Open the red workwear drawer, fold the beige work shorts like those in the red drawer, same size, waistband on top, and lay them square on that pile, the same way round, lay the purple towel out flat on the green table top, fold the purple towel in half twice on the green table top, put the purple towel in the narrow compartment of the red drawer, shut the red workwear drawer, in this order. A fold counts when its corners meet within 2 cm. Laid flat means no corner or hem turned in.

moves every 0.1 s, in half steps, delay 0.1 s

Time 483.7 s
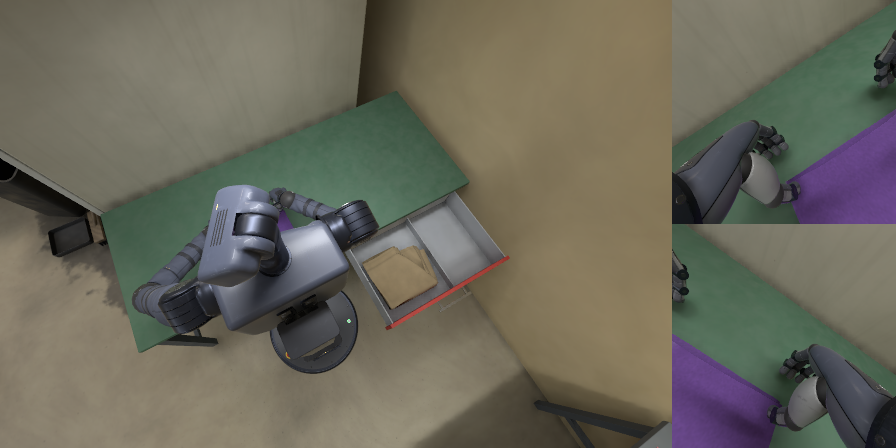C568 R432828409488599495447498585049t515515625i521579626m504579625r487579622l472582609e522765356 L382827382516598509540502408050t515486624i521421625m504421625r487420622l472418609e357746287

R500486500 L500486500503500502500
R501486498503500502500 L500486500505500503500
R500484500503500502500 L500484500
R500484500503500502500 L501486498503500502500
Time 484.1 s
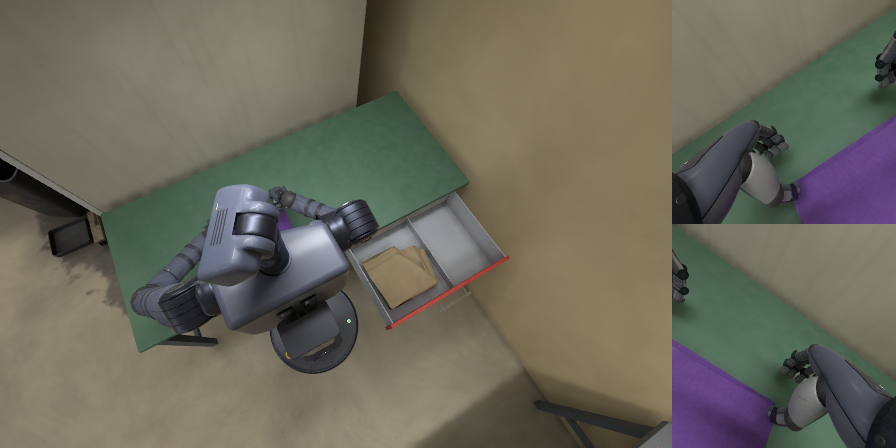C568 R432825409486599498447495585049t515515625i521579626m504579625r487579622l472582609e524765355 L382823382514598512540506409050t515486624i521421625m504421625r487420622l472418609e356746285

R500488500503500502500 L500488500
R501492498e506498502 L501490498503500499500
R498494499502500501500e505498503 L500492500503500499500
R500494500
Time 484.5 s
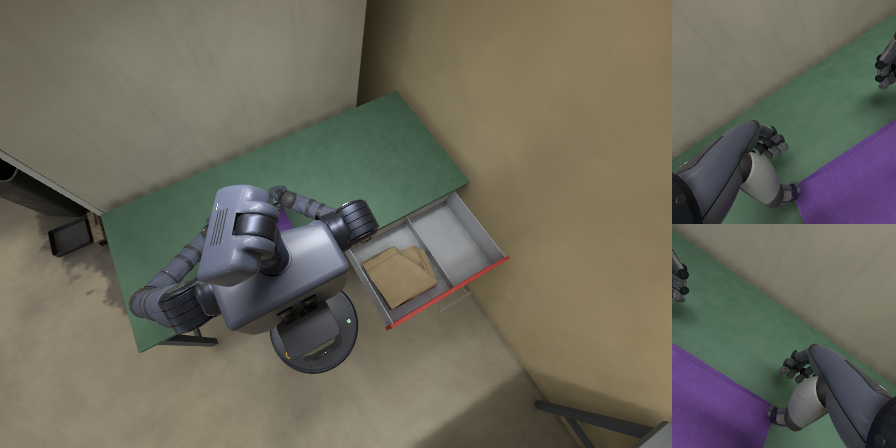C568 R432823409485599500447492585049t515515625i521579626m504579625r487579622l472582609e525765355 L382821382513598514540508409050t515486624i521421625m504421625r487420622l472418609e356745283

hold
hold
hold
R500500500500498500500t500499500r500501500 L501498498501500503500
R499500497501494498500t500498500i500502500m500501500r500502500l501501500 L502498494
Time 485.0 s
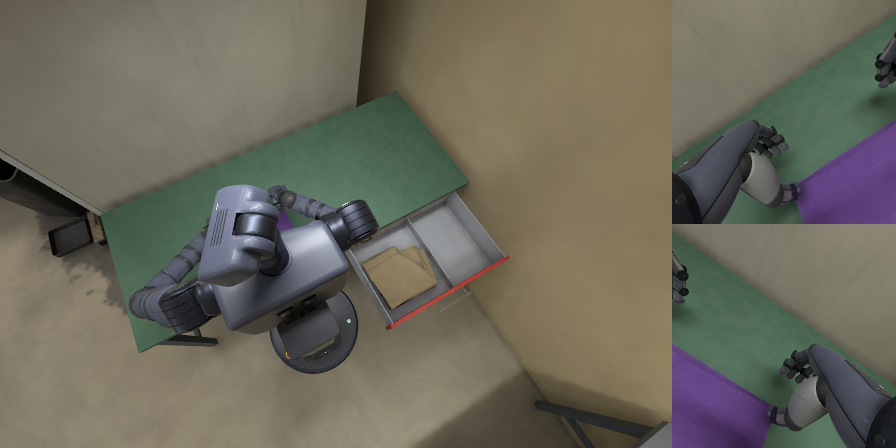C568 R432822409485599500447492584050t515514625i521579626m504579625r487580622l472582609e525765355 L382821382513598514540508409050t515486624i521421625m504421625r487420622l472418609e356745283

R498498496501488498500 L503498485502500504500
R497494493501482498500t500497500i500503500m500503500r500503500l500502501 L502496478503500507500i500499500m500499500
R498494492504476498500l500502500 L503494469502498508500
R498494489505472496500t500497500i500503500m500504500r500503500l500503500 L506492466503498509500
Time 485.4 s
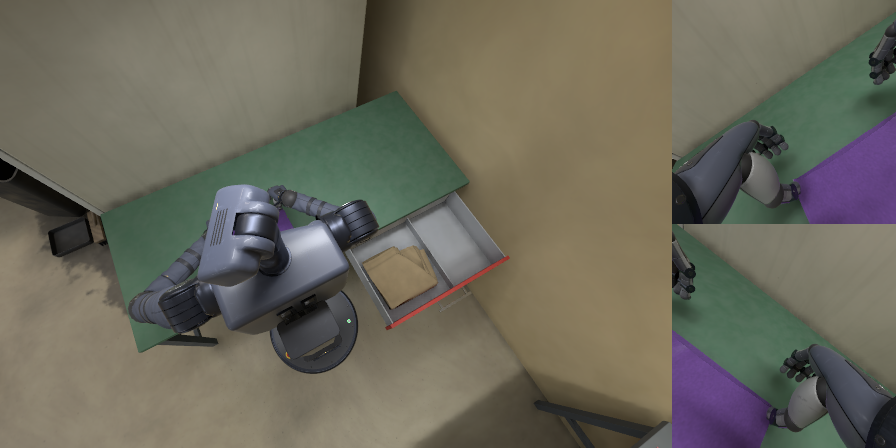C568 R432822408487599500437492577055t515512625i521582626m504582625r487583622l472584609e528763359 L382820377509598516540511409050t515486624i521421625m504420625r487420622l472418609e356746279

R498494489503470495500t500497500l500503500 L508496462505500510500e497500467
R495494490503468495500t500496500i500504500m500504500r500504500l500504500 L509496460505500510500r500499500
R495498490502468497500 L509496460503500509500
R496498488502468497500t500496500i500504500m500503500r500504500l501500500 L510496459503500509500
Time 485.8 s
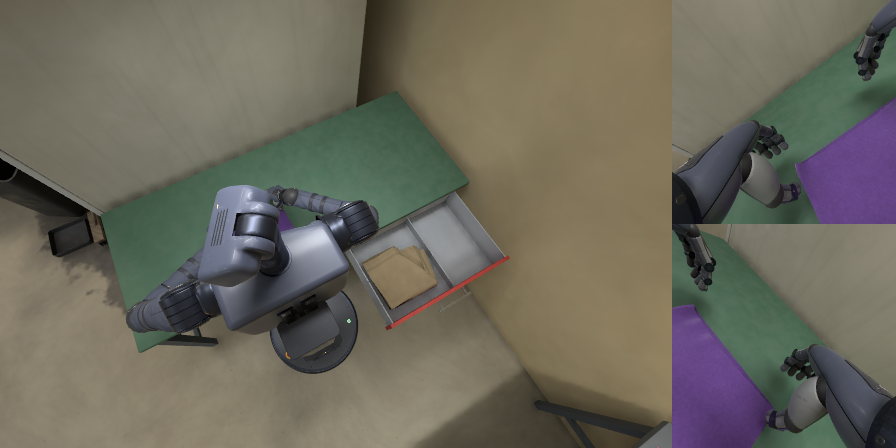C568 R431821406491600500420492560063t515508625i521586626m504586625r487587622l472589609e530759366 L383819369501598519539517410050t515486624i521420625m504420625r487420622l472418609e356746272

R496498488503468495500m500502500l501500500 L510498459505500510500
R494498487505468496500t500496500i500503500m500503500r500503500l500502500 L511498457505500510500t500501500l500499500
R494500487505468496500m500503500 L511498457503500509500
R493500486502468497500t500497500i500503500m500503500r501503500l499504499 L513498458503500509500
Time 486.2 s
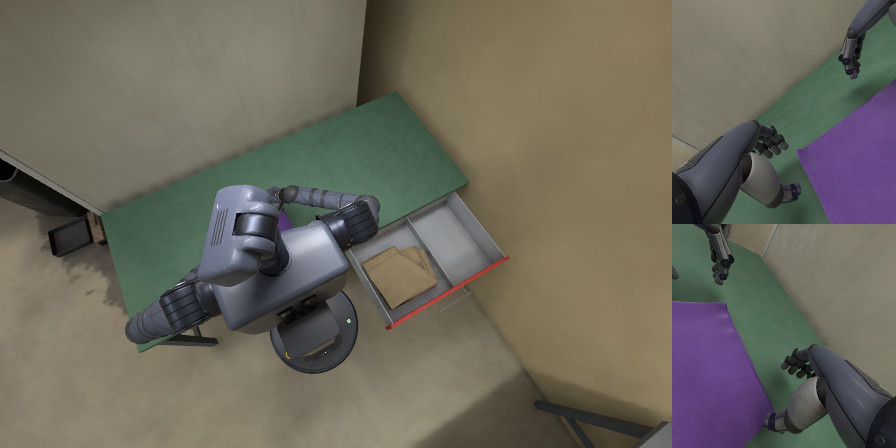C568 R430821403494600502408494539071t515504625i521589626m504589625r487590622l473591609e531755374 L385818360494597523538523410051t515486624i521420625m504420625r487419622l472417609e357747264

R494500487500468496500i500502500l500503499 L514500457506500509500
R495500485499468497500t500498500i500502500m500502500r500502500l500503499 L513502454509502508500i500499500m500499500e507496464
R492502483501468498500 L513502454512502508500e505494463
R490504482501468498500t500498500i500502500m500502500r500502500 L516502453513502506500e508494462
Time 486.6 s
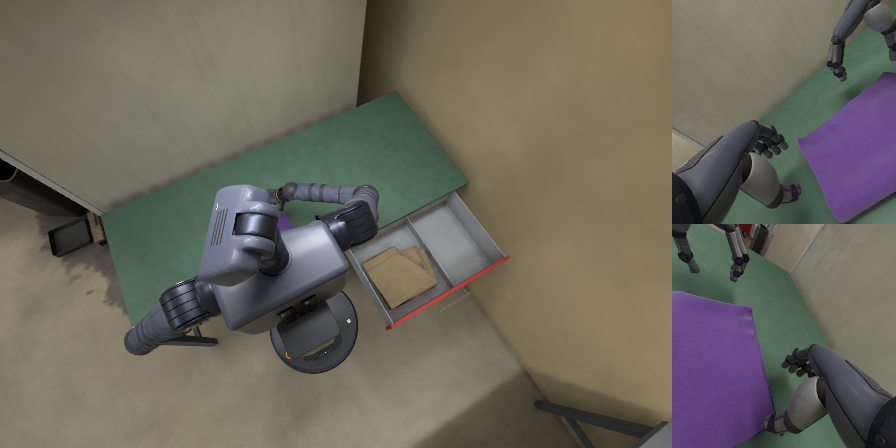C568 R429821400496600502401496516075t515501625i521592626m504592625r487592622l472594607e529749381 L388818351488595529535531412052t515487624i521420625m504419625r487419622l472417609e359746256

R490506479499468497500 L515504450514502504500e509494460
R490504479498468499500i500502500m500502500l500501499 L515502450514504504500t500501500r500499500
R491508480498468499500 L517502452514504504500
R490508482499468497500t500499500m500502500r500502500l500502499e473484520 L518502450513504506500
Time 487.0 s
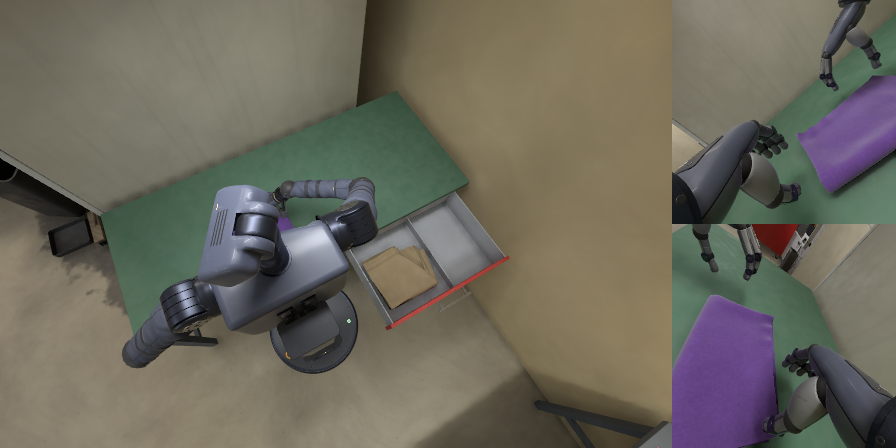C568 R427822395497600500400497492079t515500625i521594626m504594625r488594622l473593608e525746386 L391818341486591539532541415053t515487624i521420625m504419625r487419622l472417609e360745247

R491510485499468497500i500501500m500501500e470488516 L519504448513504506500
R492510487501468498500t500498500i500502500m500502500l499505498e470494509 L519504448514502504500i500499500m500499500l500499500
R493512488501468498500m500501500 L521504449514502504500
R497512493499468497500 L523504446515504507500t500501500i500499500r500499500l500499500
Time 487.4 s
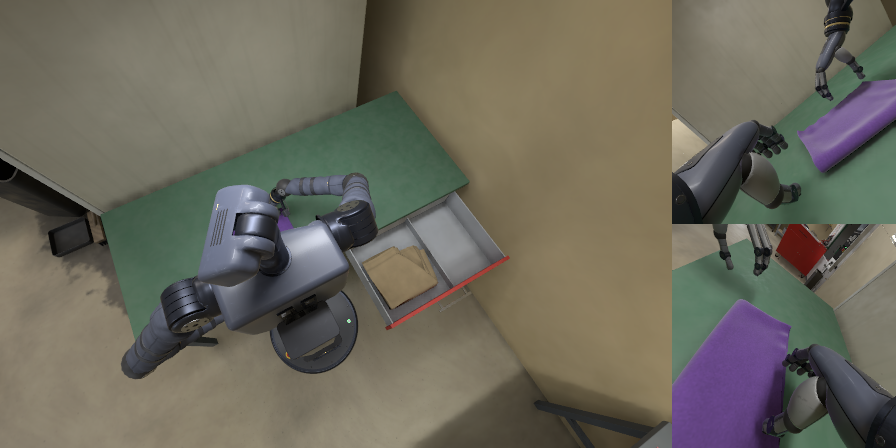C568 R425825392499600501405499468083t515498625i521596626m504596625r488596622l472595607e518744388 L395819330483586548528551419053t515487624i521419625m504419625r487419621l472416609e363743241

R500514496498474499500 L524508444517504506500
R500514500500482500500 L528510442520506506500i500499500m500499500r500499500l501499500
R500516500500486500500 L529514440522508507500r500499500
R500518500500488500500 L528516442520506506500t501501500i500499500r500499500l500499500
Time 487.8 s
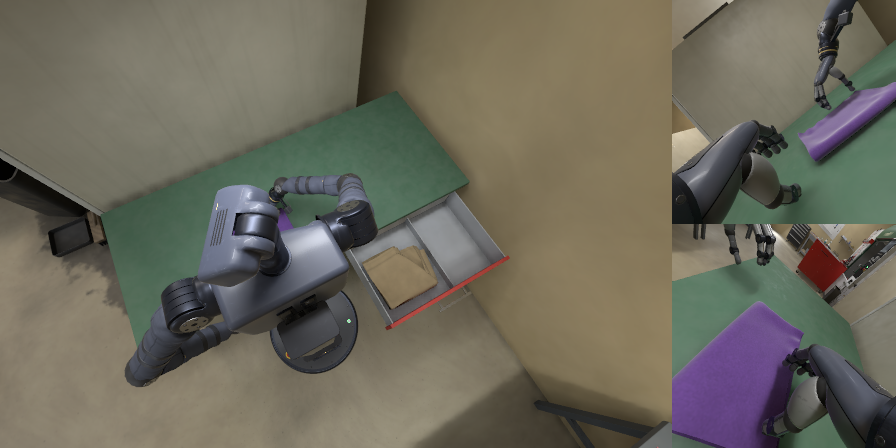C568 R425828392499600500411499454083t515498625i521596626m504596625r488596622l472596607e514745387 L401821318481577561522563426055t514488624i521418625m504418625r487418621l473415609e367744237

R500516500500490500500 L524514451517506504500
R501514498500492500500 L521512464512504503500t500501500
R500510500500494500500 L512508477508502503500
R500506500500496500500 L507504485505502503500
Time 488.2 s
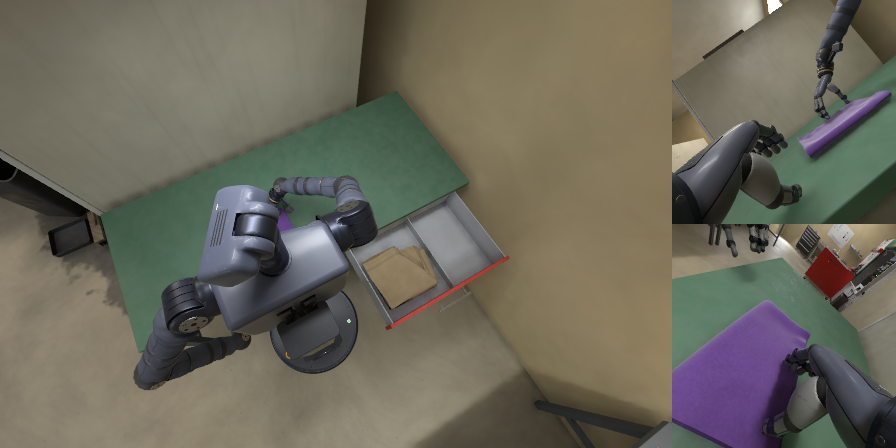C568 R425831392499600500414499448083t515498625i521596626m504596625r488596622l472596607e511747386 L405823310482570569518571432056t515489624i521418625m504418625r487417621l472415609e371747235

L503502492
L501502498500500500500
hold
hold
hold
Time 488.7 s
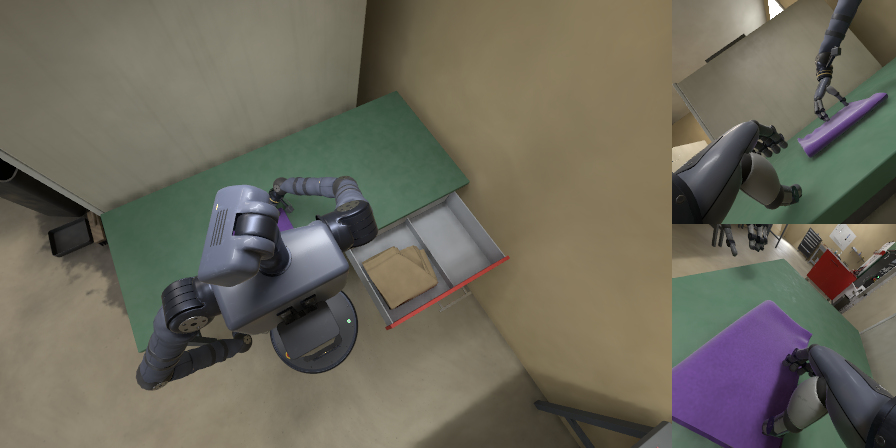C568 R425831392499600500415499448083t515498625i521596626m504596625r488596622l472596607e510747386 L406823309481570569517572433056t515489624i521418625m504418625r487417621l472415609e372747235

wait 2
R500502500
R500504500
R500506500
R500508500
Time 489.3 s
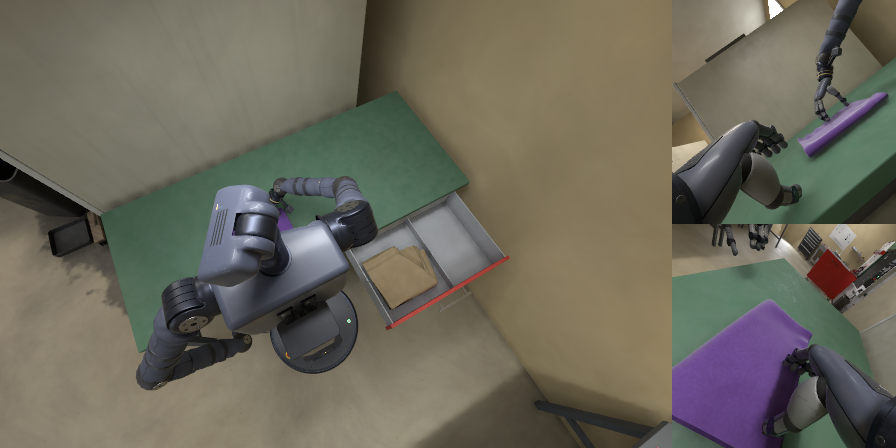C568 R425832392499600500415499448083t515498625i521596626m504596625r488596622l472596607e510747386 L406823309481570569517572433056t515489624i521418625m504418625r487417621l472415609e372747235

R500510500
R498510499
R500510500
R501508498
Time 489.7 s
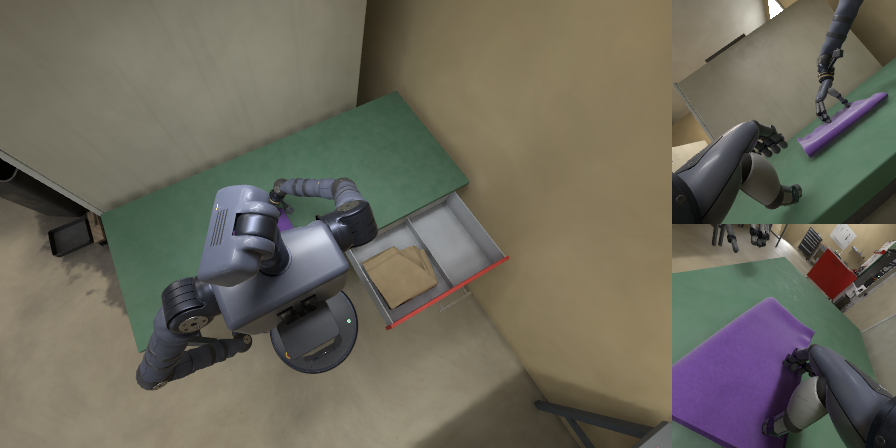C568 R425834392499600500415499448083t514497625i521596626m504596625r488596622l472596607e509748385 L406823309481570569517572433056t515489624i521418625m504418625r487417621l472415609e372747235

R501508498t501500500
hold
R500506500
Rt501501500
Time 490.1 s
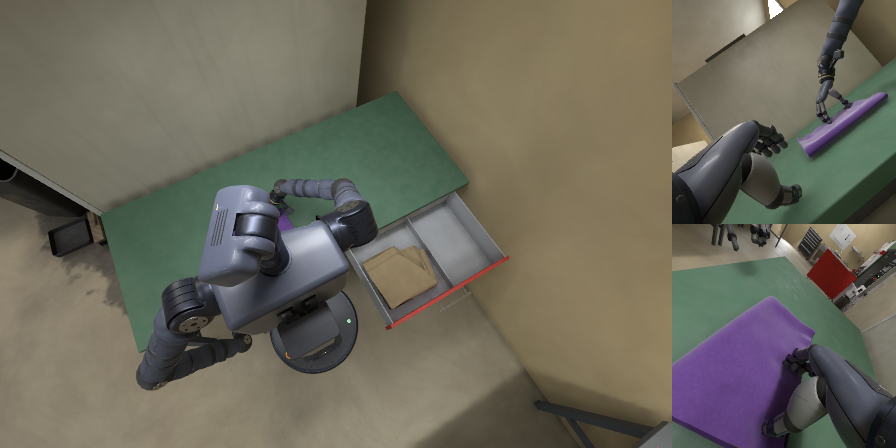C568 R425835392499600500415499448084t515497624i521596626m504595625r488596622l472596607e509748384 L406823309481570569517572433056t515489624i521418625m504418625r487417621l472415609e372747235

Rm500501500
Ri499500499
hold
Rt501502500
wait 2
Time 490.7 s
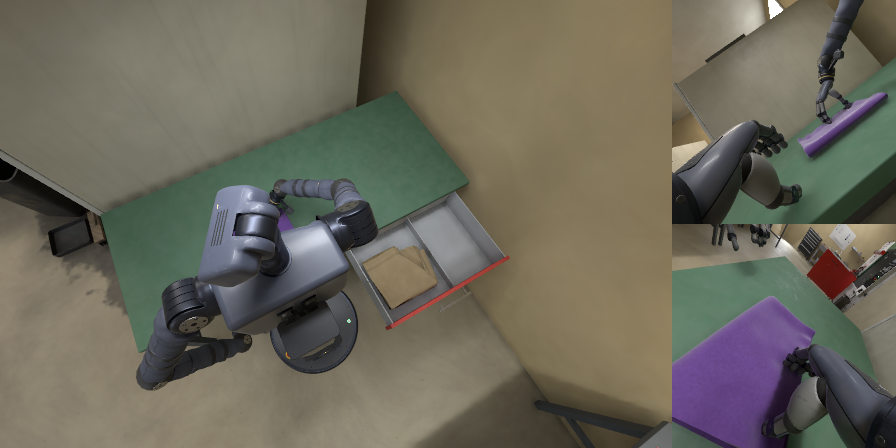C568 R425835392499600500415499448084t515497624i521596625m504596625r488596622l472596607e508748384 L406823309481570569517572433056t515489624i521418625m504418625r487417621l472415609e372747235

hold
Rm500502500
Ri500500501
Rt501502501
Ri500499501
Rr500501500
Rt501503500m500501501
R504506498500502500500
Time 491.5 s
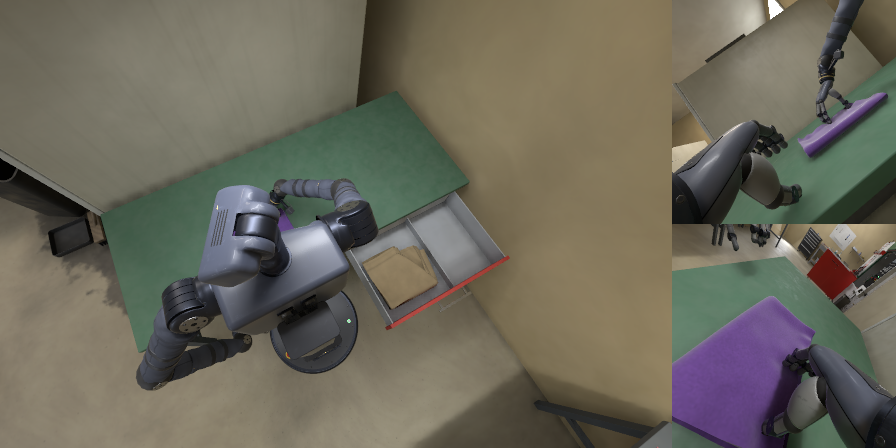C568 R425835392499600500415499448083t515497625i521596626m504596625r488596622l472596607e508748384 L406823309481570569517572433056t515489624i521418625m504418625r487417621l472415609e372747235

R507506497500504500500
R511506498498508499500
R517506496499510497500i500499500
R523506494501514498500t502500501m501500500
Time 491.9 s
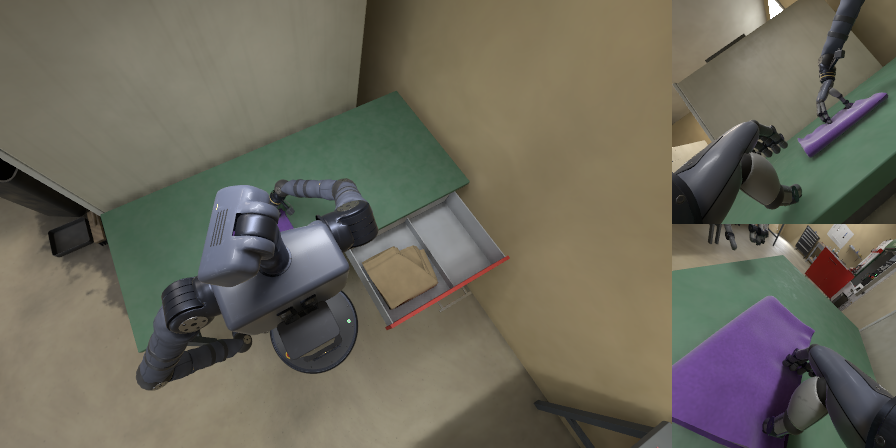C568 R426835392499600500413499451082t515500624i521597626m504597626r488597622l472596607e511748384 L405823309481570569517572433056t515489624i521418625m504418625r487417621l472415609e372747235

R529506492500518500500
R530506491498520499500t502499500i500498499e541496503
R531506489498522499500t501500500i500499500m500501500r500498500l500499501e539494502
R529506488500522500500t501507501i500496501m500498500r500495500l500497501
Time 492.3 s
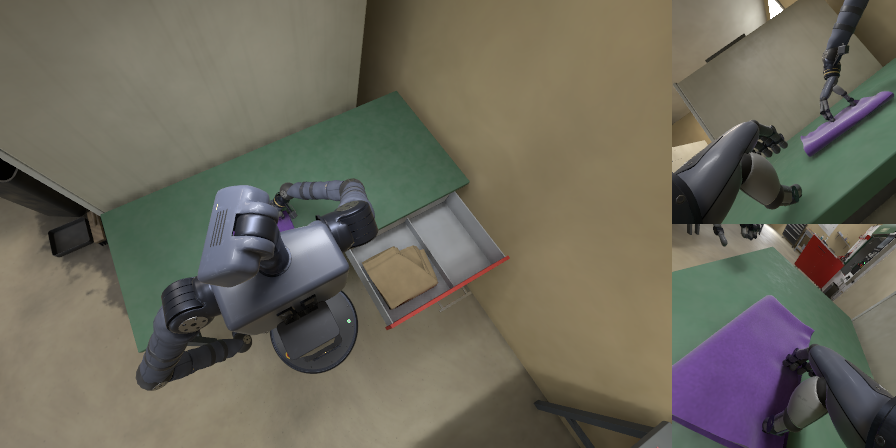C568 R430835390499600500407499463082t515500625i521596625m504598626r488597622l472596607e520747385 L406823309481570569517572433056t515489624i521418625m504418625r487417621l472415609e372747235

R529506488500520500500t501514501i500492502m500495500 L500500500
R528506487498520499500t501512500i500493501
R527506484498520499500t501506500i500496500m500497500
R527506484499520497500i500497500m500497500r500497500l500497501
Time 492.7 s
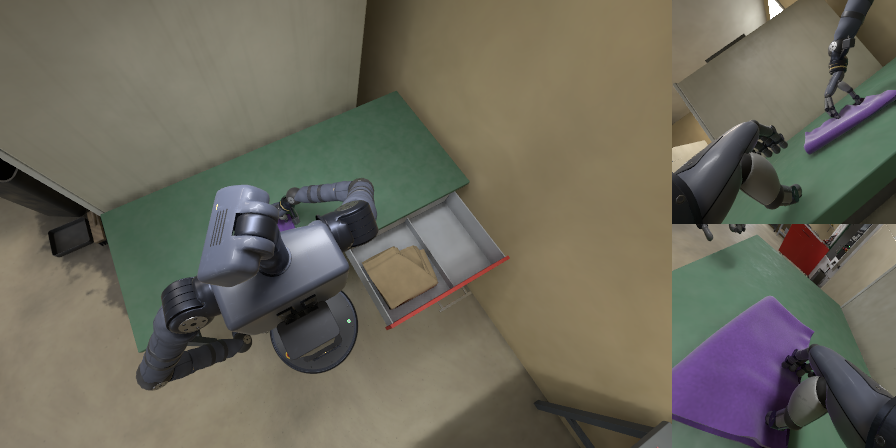C568 R436834388498600500403498477066t514511625i521591626m504594625r488592622l472593608e527747383 L406823309481570569517572433056t515489624i521418625m504418625r487417621l472415609e372747235

R525506483501520498500t502499500i500497500m500496500r500495500l500495502
R526506481500520500500t502497500
R526506481498520499500t502496499r500497500
R524506482498520499500i500499499r500498500l500498500
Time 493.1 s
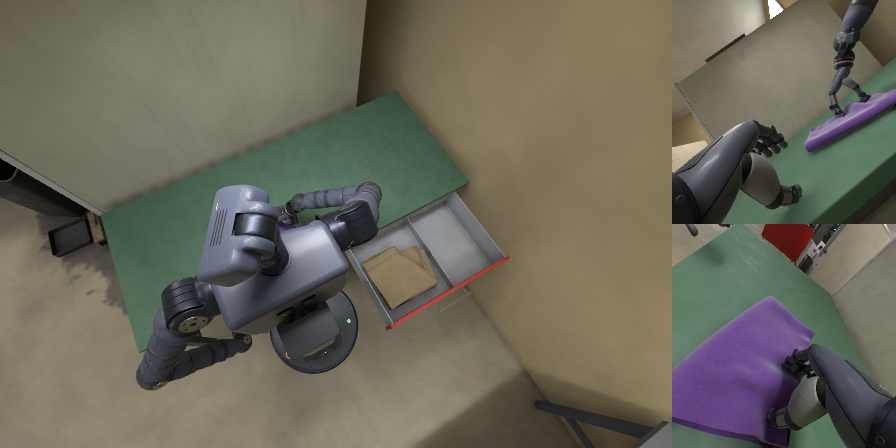C568 R440834384498600501400498492065t514511625i521589626m504592625r488587622l472589609e535749379 L406823309481570569517572433056t515489624i521418625m504418625r487417621l472415609e372747235

R522506481500522500500r500498500
R523506479501522498500t501499500i500498500m500498500r500497500l500498500
R523506479499520497500t501500500m500497500l500498500
R521506478498520499500r500498500
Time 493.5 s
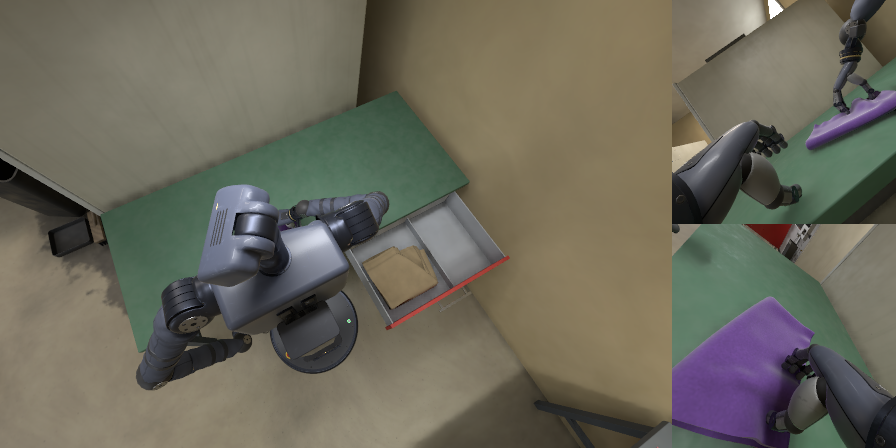C568 R444835381499600501400499507066t514508624i521589625m504591625r488585622l472586609e541753370 L406823309481570569517572433056t515489624i521418625m504418625r487417621l472415609e372747235

R520506477500520500500
R517506480500518500500r500499500
R514506485499514497500
R509506489499508497500
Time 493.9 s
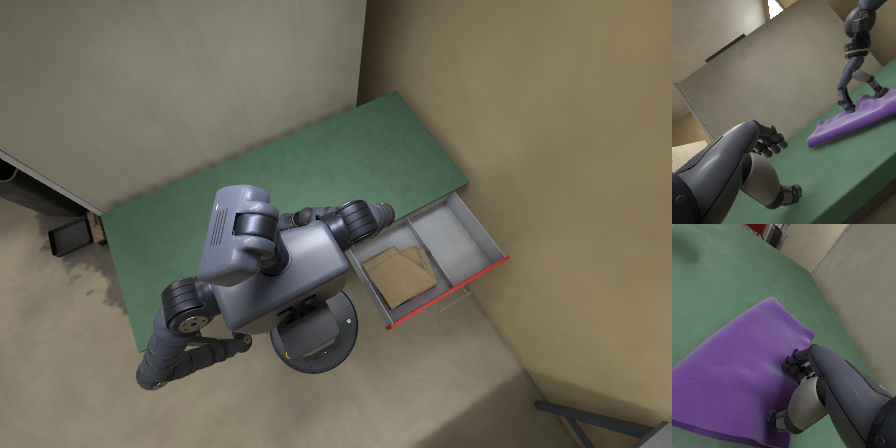C568 R447835377498600501402498520065t514509624i521588626m504590625r488583622l472585609e545756361 L406823309481570569517572433056t515489624i521418625m504418625r487417621l472415609e372747235

R507506493500506500500m500498500r500499500
hold
hold
Ri500498500l500499500
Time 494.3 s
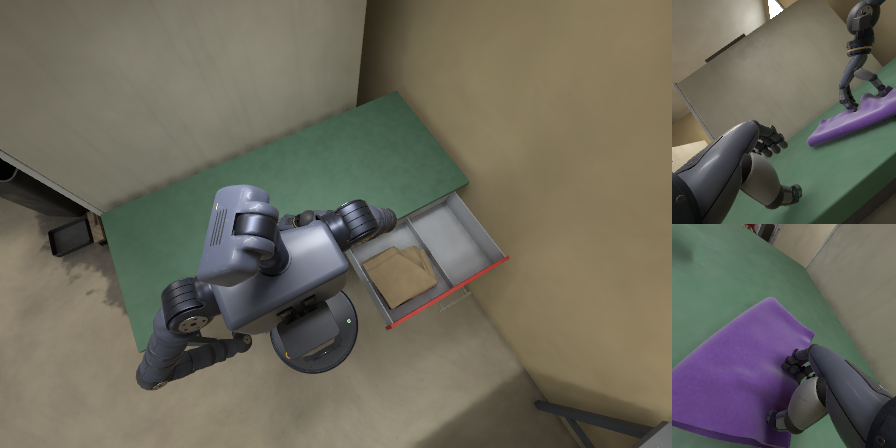C568 R448835376498600501403498523065t514509624i521588626m504589625r488583622l472585609e546757359 L406823309481570569517572433056t515489624i521418625m504418625r487417621l472415609e372747235

hold
Ri500499500
R505504496499502497500t501496500i500502500m500501500r500503500l500504499
R506504494499504497500t501491500i500506500m500506500r500510500l501508499
R507504490498508499500t501488500i500509500m500508500r500514500l500513496
R508504484500510500500t501489500i500508499m500507500r500512499
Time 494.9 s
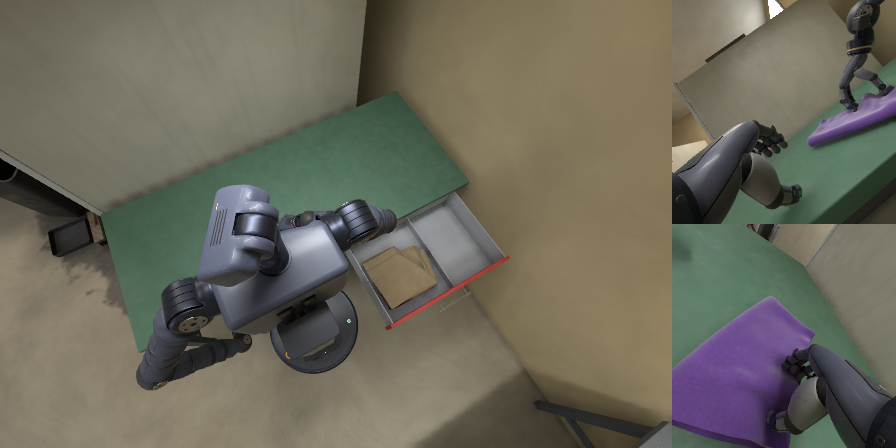C568 R449835375499600501403499525073t514504624i521591626m504593625r488589622l472591608e546758357 L406823309481570569517572433056t515489624i521418625m504418625r487417621l472415609e372747235

R510504480500514500500t502492500i500506499m500505500l500505498
R511504476500518500500t502494500i501505500
R512504474498520499500
R512506474498520499500
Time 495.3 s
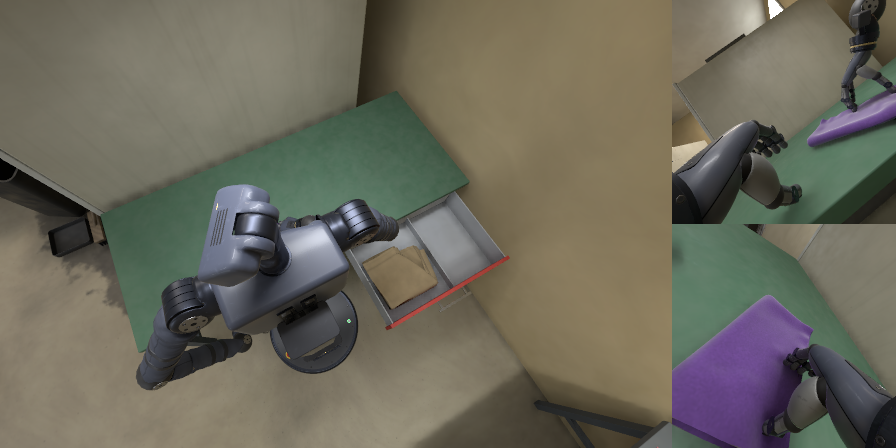C568 R450834371499600501407499536088t514496625i521600625m504599625r488598621l472598606e548760348 L406823309481570569517572433056t515489624i521418625m504418625r487417621l472415609e372747235

R512506474500522500500t501503500i500497500m500498500r500495500l500496502
R510504473501522498500t501514502i500492501m500495501l500496502
R509504472501520498500t502525502i499486502m500492501
R507504474500520500500t502523500i499487501m500493500r500498500
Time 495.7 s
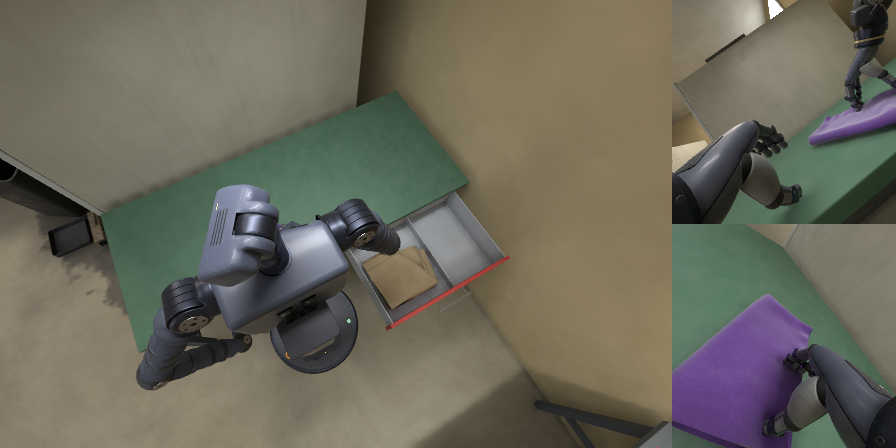C568 R452834366499600501413499550079t513502626i521596626m504596625r488594621l472595607e548763335 L406823309481570569517572433056t515489624i521418625m504418625r487417621l472415609e372747235

R506506473500520500500t502511500i500494501m500496500l500499500
R505506474500520500500t502499499i500499499r500497500l500498501e491506444
R503506473498520499500t502498499i500493499m500492500r500492500l500494502e488504445
R504506472498522499500t502500498i500491498m500489499r500486500l500487502e486502441
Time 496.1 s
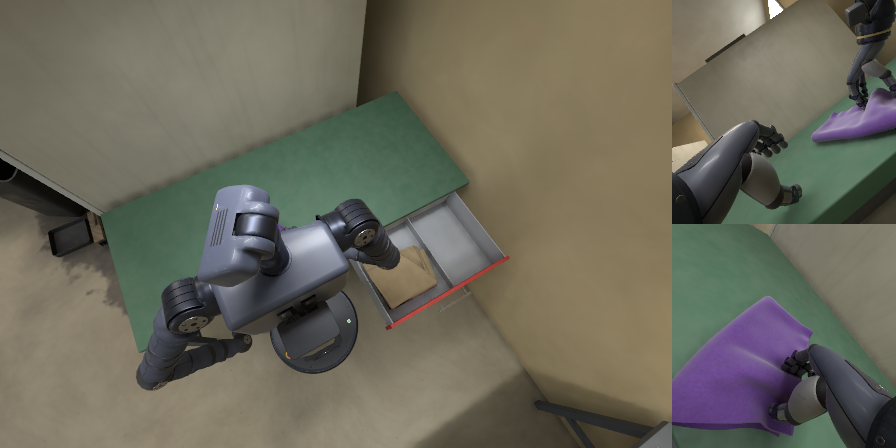C568 R453834361499600501421498562058t514517626i521589626m504592625r488591621l472593608e547764323 L406823309481570569517572433056t515489624i521418625m504418625r487417621l472415609e372747235

R502506471500522500500t502499499i500493499m500491500
R502504471501520498500r500492500l500493499
R500504471501520498500t501499500i500498500m501496500r500495500l500496499
R499506473498520499500t501499500
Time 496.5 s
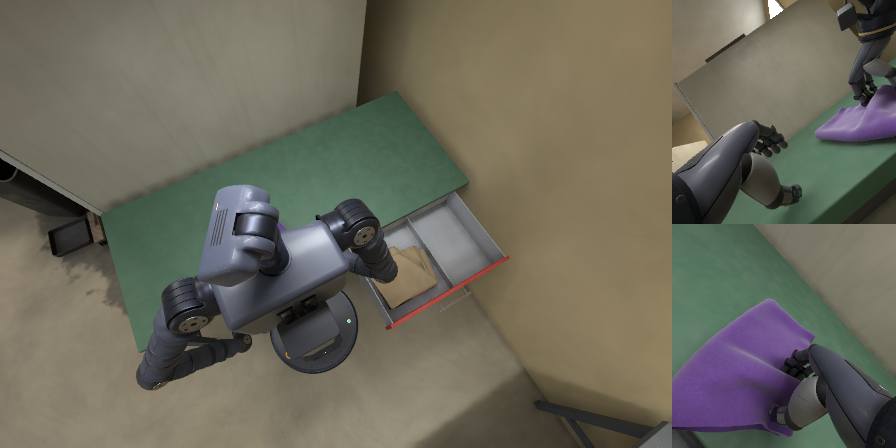C568 R453834356499600501431498573050t514517624i521581625m504582625r488578621l472579609e543763311 L406823309481570569517572433056t515489624i521418625m504418625r487417621l472415609e372747235

R499506473498520499500r500498500l500498500e481498459
R497504472500520500500i500498500m500498500r500498500l500498500e487498475
R496504476500518500500e489498483
R498504482500514500500e490500489
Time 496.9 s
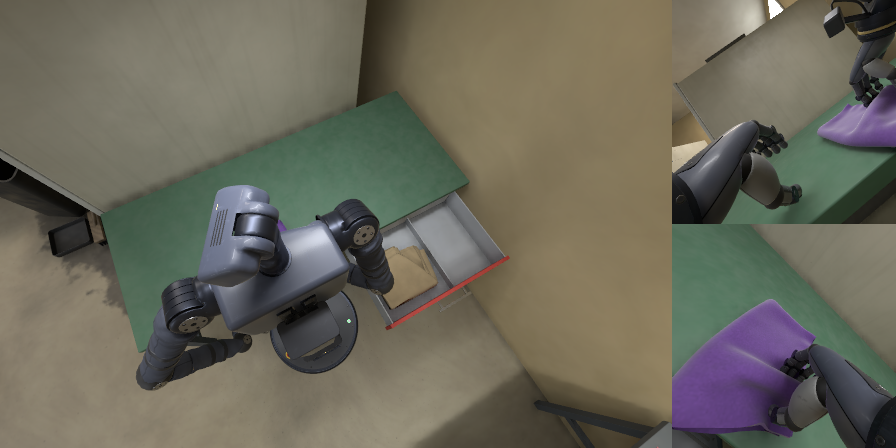C568 R452834350499600501443498582049t514516624i521580625m504580625r488575621l472576609e540763304 L406823309481570569517572433056t515489624i521418625m504418625r487417621l472415609e372747235

R497504486498508499500e493502496
R499504490498506499500e498502503
R499504494
hold
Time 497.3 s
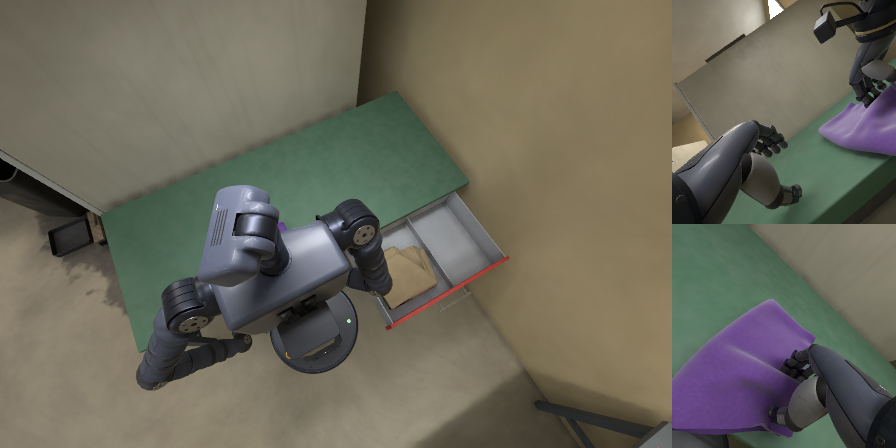C568 R452835348499600501448499585048t514516624i521580625m504580625r488574621l472576609e539763304 L406823309481570569517572433056t515489624i521418625m504418625r487417621l472415609e372747235

hold
R502504497t501499500e505500508
Rt501493501i500505501m500505501r499507502l500507500e507502514
R503504495t501482501i500516501m500516501r500517501l499518498e508502517
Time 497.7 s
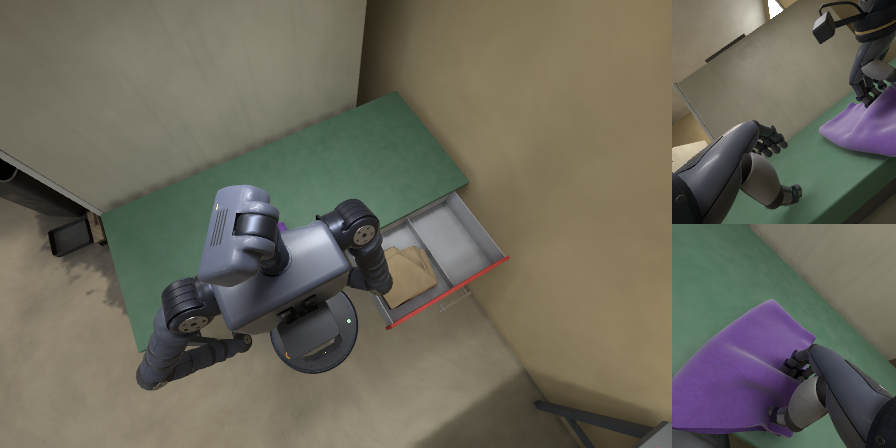C568 R452835348500600501448499585051t514515624i521580626m504580625r488576622l472578609e540763306 L406823309481570569517572433056t515489624i521418625m504418625r487417621l472415609e372747235

Rt501476500i500519501m500522501r500522500l500524495e507502514
R504504498t501479498i500516499m500519499r500520499l500518495
R504504498t501486497i501513497m500514499r500514499
R503504495t500490497i501510497m500510499
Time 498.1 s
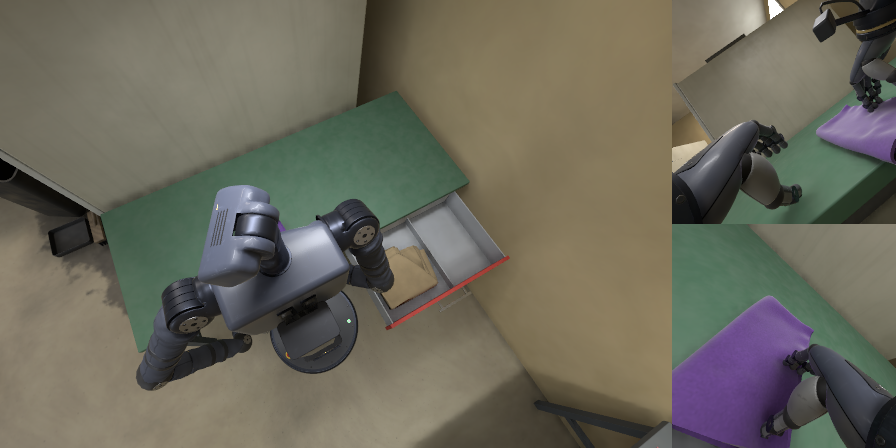C568 R452834347500600501448499585096t515491624i521601626m504603625r488601622l472601604e541763307 L406823309481570569517572433056t515489624i521418625m504418625r487417621l472415609e372747235

R502504497t500502500i500499499m500498499r500496500l500496502
R502504497t500508501i500493501m500496500r500496500
R502504497i500492501m500494500r500496500l500498501
R503502495t500506501i500495501m500494501r500498500
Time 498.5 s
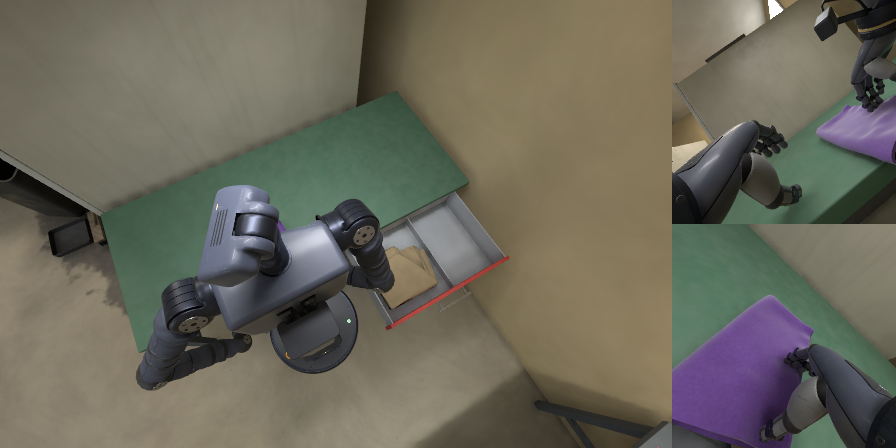C568 R452835347500600501448499585093t515493624i521600625m504602625r488599622l472596606e541763307 L406823309481570569517572433056t515489624i521418625m504418625r487417621l472415609e372747235

R503502495t500503501i500498501m500499501r500497500
R503504495t500518502i500490502m500495501r500495500l500498501
Rt501533500i500482501m500491500
R502504497t502539497i499479501m500489500
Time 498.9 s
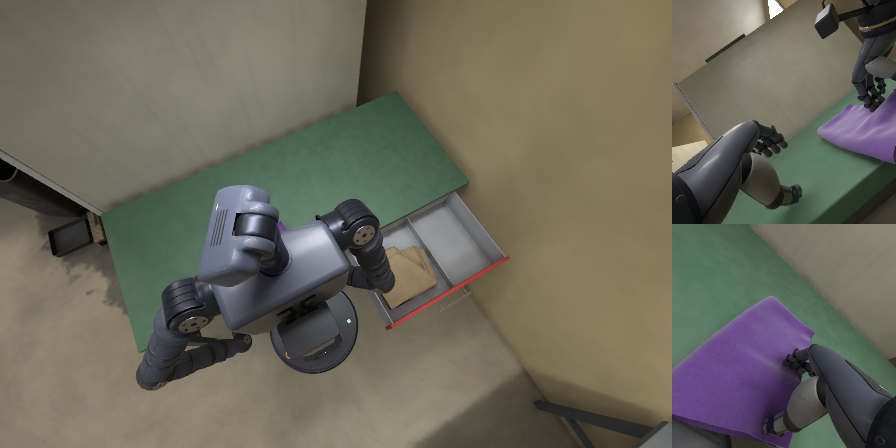C568 R453835346499600501448499585069t515509626i521591627m504597626r488594622l472595607e541763306 L406823309481570569517572433056t515489624i521418625m504418625r487417621l472415609e372747235

Rt502526496i500485499m500491499r500497500l500497501
Rt501514495i500483497m500486499r500489500l500490502
Rt500502498i500487497m500488499r500483500l500484502
Rt499498500i500490499m500490500r500484500l500485501
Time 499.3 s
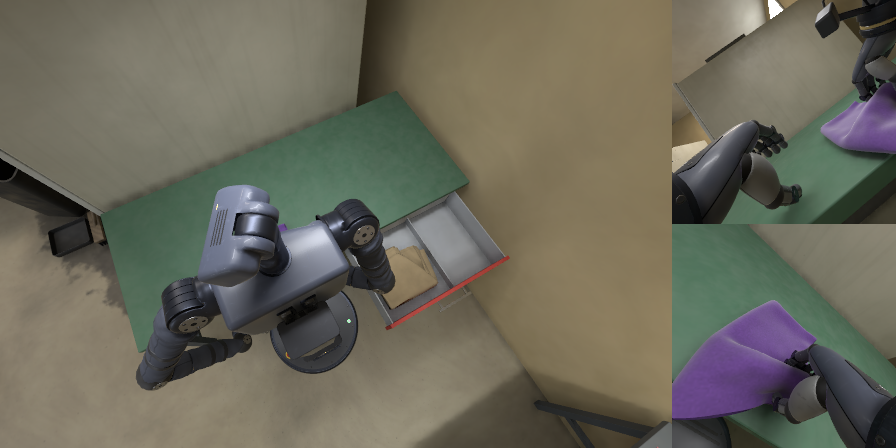C568 R453835346499600501448499585033t516531622i521577625m504582625r488583622l472584609e541763306 L406823309481570569517572433056t515489624i521418625m504418625r487417621l472415609e372747235

Rt499496501i500494500r500489500l500490500
Rt499496501i500496500
Rr500496500l500497500
Rt500498501
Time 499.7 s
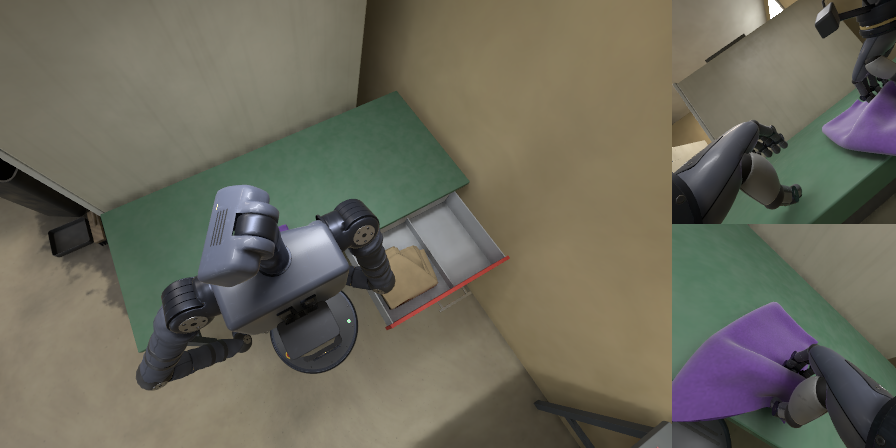C568 R453835346499600501448499585038t515523624i521575625m504578625r488572622l472573610e541763306 L406823309481570569517572433056t515489624i521418625m504418625r487417621l472415609e372747235

Rt500498501
Ri500498500
hold
R500500500500500500500
hold
Rl500499500
Rr500499499
R500500500
hold
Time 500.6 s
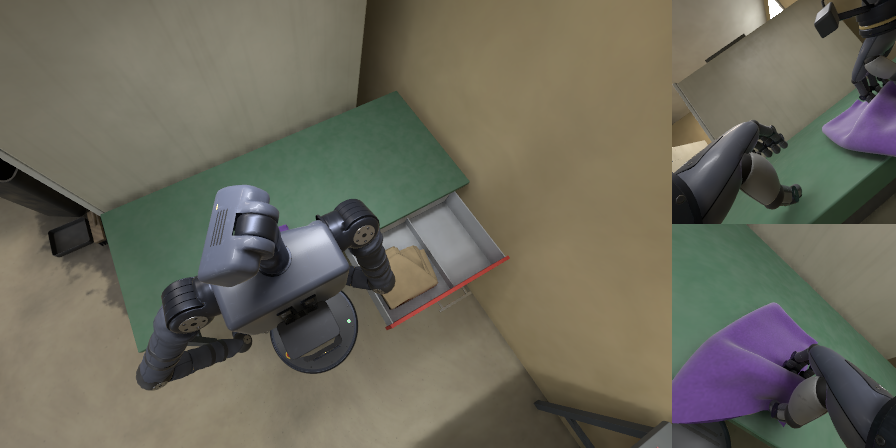C568 R453834346499600501448498585039t515521624i521575625m504577625r488571622l472572610e542763306 L406823309481570569517572433056t515489624i521418625m504418625r487417621l472415609e372747235

Rr500499500
Ri500498500
hold
R501504498498500499500t500494501i500505501m500505501r500507502l500507500
R501506498497500498500t500479501i500518502m500518502r500518502l499521498
R501506498497500498500t500470499i500529499m500526501r500527502l499525496
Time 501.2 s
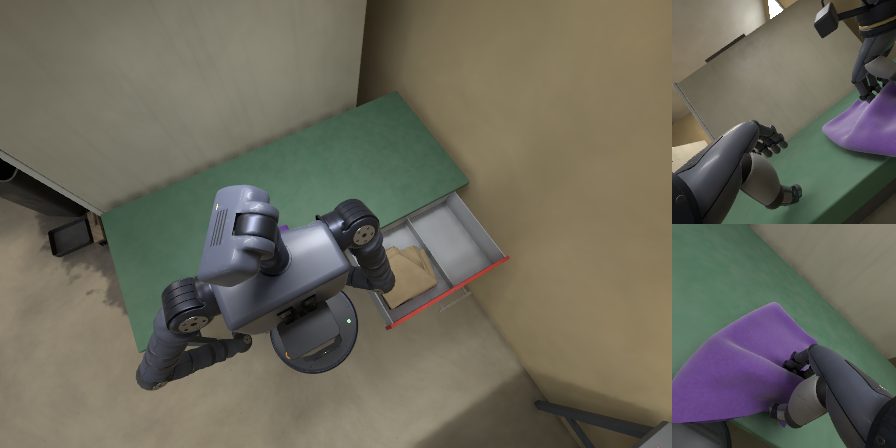C568 R453834345500600500448500585054t515513626i521581627m504584626r488579623l472581610e541763306 L406823309481570569517572433056t515489624i521418625m504418625r487417621l472415609e372747235

R502504501495500497500t500473497m500524499r500524499l500523493
R501504503495500497500t500486497i500519495m500517498r500523496
R501502503495500497500i500512496m500510498r500518495
R500502500495500497500i501509497r500513496
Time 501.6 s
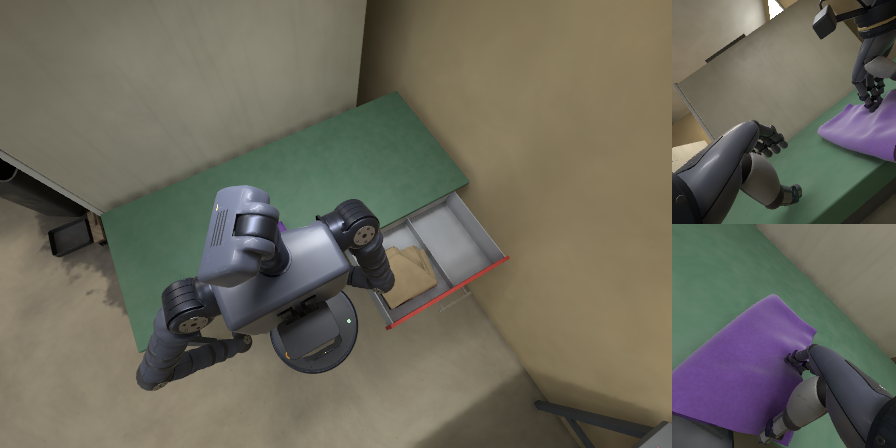C568 R453835345502600498448503585096t515488623i521608623m504611624r488610621l472602603e541763307 L406823309481570569517572433056t515489624i521418625m504418625r487417621l472415609e372747235

R500500500495500497500r500502499
R500500500493500496500i501501499m500499500r500494502l500502499
R499500502i500499500m500497501r500493502
Ri500499500m500496501
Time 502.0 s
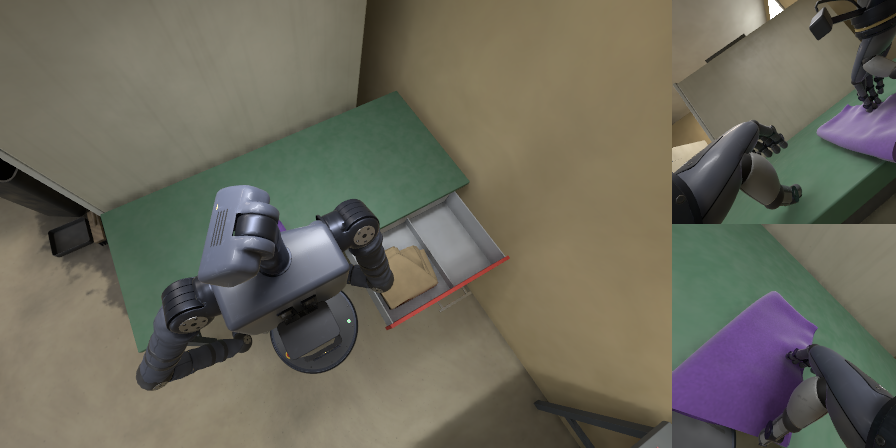C568 R453834345504600495448506585096t515487623i521609623m504612624r488609621l472604602e540764308 L406823309481570569517572433056t515489624i521418625m504418625r487417621l472415609e372747235

R500502500496500500500i500499500m500496501
R501502498m500496501
R501502498498500499500m501495501
Ri500501499
R501502498m500495501r500499500
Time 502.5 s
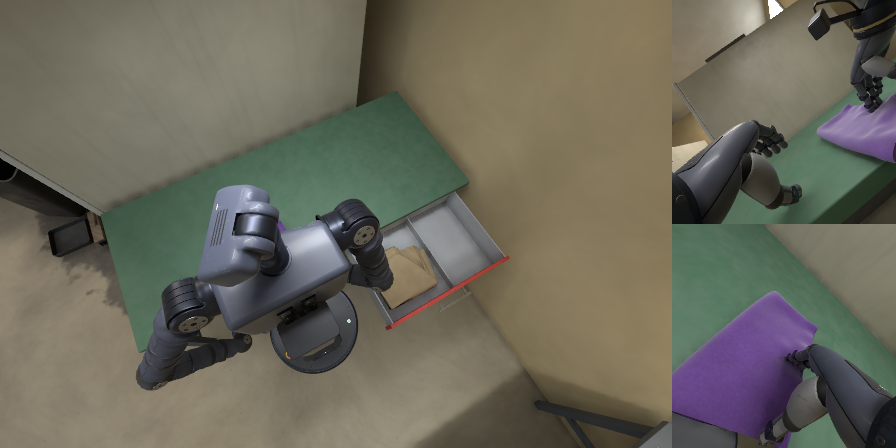C568 R453834346504600494448507585096t515488623i521606624m504609624r488607621l472604602e540764308 L406823309481570569517572433056t515489624i521418625m504418625r487417621l472415609e372747235

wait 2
Rm500496502
Ri501504499
hold
R501502498
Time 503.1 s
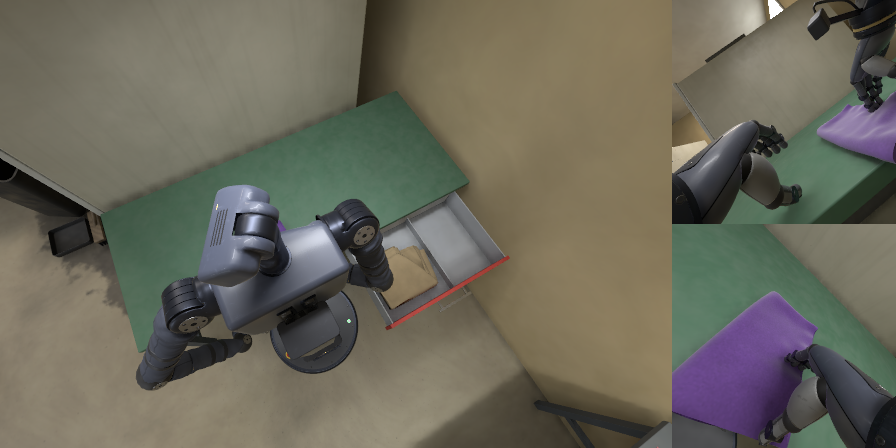C568 R453834345504600494448507585096t515488623i521607624m504607626r488606621l472604602e540764308 L406823309481570569517572433056t515489624i521418625m504418625r487417621l472415609e372747235

hold
Rm500496500
hold
hold
Ri500499500
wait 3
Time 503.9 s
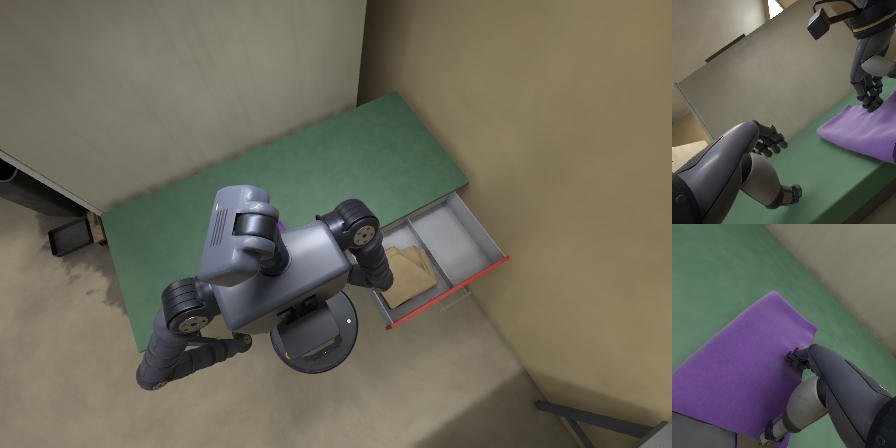C568 R453834345504600494448507585096t515488623i522607623m504606625r488606621l472604602e540764308 L406823309481570569517572433056t515489624i521418625m504418625r487417621l472415609e372747235

Ri499499501
Rm500498501
hold
Ri500498500
hold
